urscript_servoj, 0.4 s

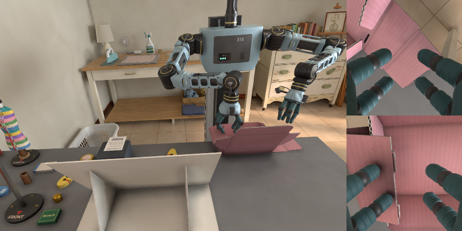R joints 65 27 -72 93 66 -99 -28, 475 -91 847, 0 -4 -100, 2 100 -4, 48, tips 18 -34 131, 19 31 131, -19 30 131, -19 -22 128. L joints 64 70 -80 125 74 -59 5, 430 183 854, 25 -33 -91, -59 70 -41, 27, tips 18 22 131, 19 -21 131, -19 -21 131, -19 21 131. Torso joints 657. Base. Camera 1236 -294 1332, -88 -3 -47, 0 100 -6
servoj([1.1266, 0.4689, -1.2559, 1.6234, 1.1599, -1.7215, -0.4821]) # right
rq_move(145) # right
set_thumb([0.018, -0.034, 0.131]) # right
set_index([0.019, 0.031, 0.131]) # right
set_middle([-0.019, 0.030, 0.131]) # right
set_ring([-0.019, -0.022, 0.128]) # right
servoj([1.1202, 1.2280, -1.3927, 2.1871, 1.2855, -1.0330, 0.0923]) # left
rq_move(194) # left
set_thumb([0.018, 0.022, 0.131]) # left
set_index([0.019, -0.021, 0.131]) # left
set_middle([-0.019, -0.021, 0.131]) # left
set_ring([-0.019, 0.021, 0.131]) # left
set_torso([0.657])
set_base([0.000, 0.000, 0.0000])

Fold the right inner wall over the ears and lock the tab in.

servoj([1.1170, 0.4748, -1.2581, 1.6229, 1.1590, -1.7115, -0.4854]) # right
rq_move(110) # right
set_thumb([0.018, -0.040, 0.131]) # right
set_index([0.019, 0.040, 0.131]) # right
set_middle([-0.019, 0.040, 0.131]) # right
set_ring([-0.019, -0.051, 0.130]) # right
servoj([1.1210, 1.2274, -1.3921, 2.1864, 1.2868, -1.0343, 0.0919]) # left
set_middle([-0.019, -0.022, 0.131]) # left
set_ring([-0.019, 0.022, 0.132]) # left
set_base([0.000, 0.000, 0.0001])
